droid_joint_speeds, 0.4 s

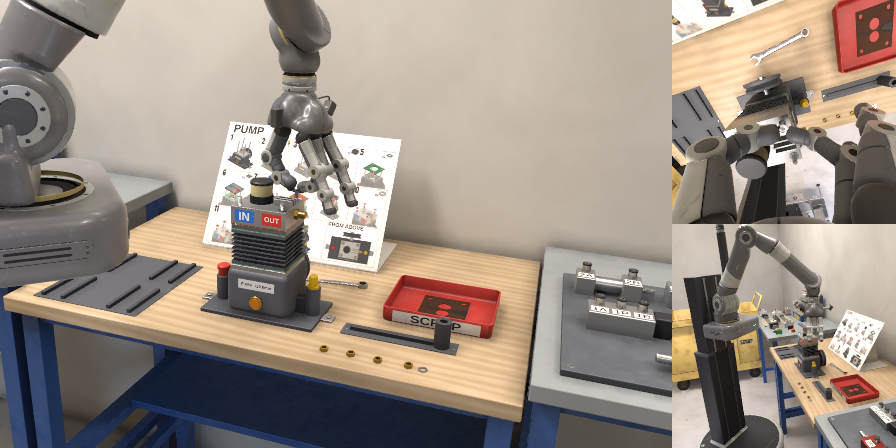R joints 6 28 37 114 -37 53 94, 501 206 1011, 0 0 -100, 44 -90 0, 7, tips 0 -18 158, 30 99 175, 0 13 160, -30 99 175. Torso joints 821. Base. Camera 46 -879 1354, 42 85 -33, 90 -43 4

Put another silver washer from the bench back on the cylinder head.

[-0.02, 0.04, -0.02, 0.00, -0.02, -0.01, 0.02, 1.00, 0.000, 0.000, 0.000, 0.000, 0.000, 0.000, 0.000, 0.000, 0.000, 0.000, 0.000, 0.000, 0.000, 0.000, 0.000, 0.000]
